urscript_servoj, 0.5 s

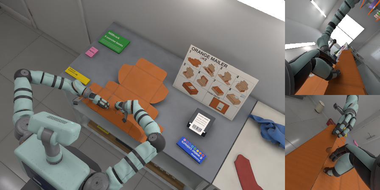R joints 106 45 -101 92 -71 34 138, 530 5 835, 6 1 -100, 9 100 1, 30, tips 13 18 104, 18 61 105, 4 61 105. L joints 85 73 -94 110 17 31 43, 480 84 876, 11 -64 -76, -13 75 -65, 23, tips 15 -25 103, 18 -60 106, 4 -61 105. Torso joints 164. Base. Camera 17 -489 2300, 40 27 -87, 57 -82 1
servoj([1.8518, 0.7836, -1.7606, 1.6092, -1.2422, 0.5947, 2.4163]) # right
rq_move(161) # right
set_thumb([0.013, 0.018, 0.104]) # right
set_index([0.018, 0.061, 0.105]) # right
set_middle([0.004, 0.061, 0.105]) # right
servoj([1.4843, 1.2778, -1.6450, 1.9190, 0.2885, 0.5435, 0.7471]) # left
rq_move(184) # left
set_thumb([0.015, -0.025, 0.103]) # left
set_index([0.018, -0.060, 0.106]) # left
set_middle([0.004, -0.061, 0.105]) # left
set_torso([0.164])
set_base([0.000, 0.000, 0.0000])

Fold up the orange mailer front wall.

servoj([1.8413, 0.7749, -1.7697, 1.6045, -1.2469, 0.5900, 2.4170]) # right
rq_move(157) # right
set_thumb([0.016, 0.017, 0.105]) # right
set_index([0.019, 0.060, 0.106]) # right
set_middle([0.003, 0.061, 0.106]) # right
servoj([0.9210, 1.3489, -1.1802, 2.1897, 0.6938, 0.4800, 0.1877]) # left
rq_move(129) # left
set_thumb([0.004, -0.009, 0.104]) # left
set_index([0.018, -0.060, 0.105]) # left
set_middle([0.004, -0.060, 0.105]) # left
set_base([0.000, 0.000, 0.0002])
